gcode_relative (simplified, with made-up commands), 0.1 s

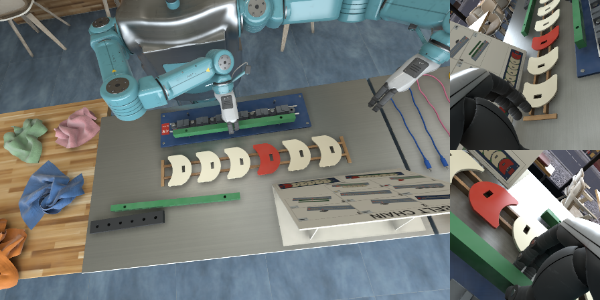R 382 124 58, 0 1 -100, 100 -1 0, 15, tips 15 31 124, 24 61 126, 6 61 125. L 416 572 154, 0 0 -100, -58 81 0, 56, tips 15 -11 124, 21 -82 126, 4 -83 125. Base. Camera 751 121 736, -38 -5 -93, 11 99 -10

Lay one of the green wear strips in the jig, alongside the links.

T1 G91 G1 X0.1 Y0.3 Z-3.2 A0.0 B0.0 C0.0 S0.2
T2 G91 G1 X0.0 Y0.0 Z0.0 A0.0 B0.0 C0.0 S56.4
